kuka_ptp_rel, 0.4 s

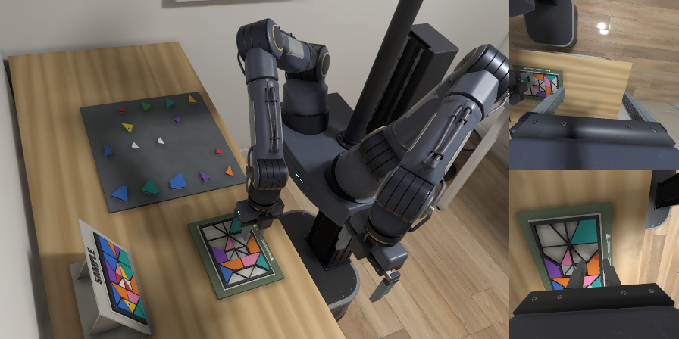R joints -36 69 21 78 -40 57 -13, 387 186 50, 0 0 -100, -100 3 0, 33. L joints 10 1 -22 95 -17 74 -28, 330 462 272, 0 0 -100, 0 100 0, 110. Torso joints 534. Base. Camera 824 749 1000, -40 -57 -71, -89 42 16

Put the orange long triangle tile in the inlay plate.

R: PTP_REL {A1 7.89, A2 -12.09, A3 -1.60, A4 20.48, A5 -3.09, A6 -8.64, A7 4.39}
R: GRIP(34.4)
L: PTP_REL {A1 0.07, A2 0.07, A3 -0.06, A4 -0.03, A5 0.07, A6 -0.06, A7 -0.13}
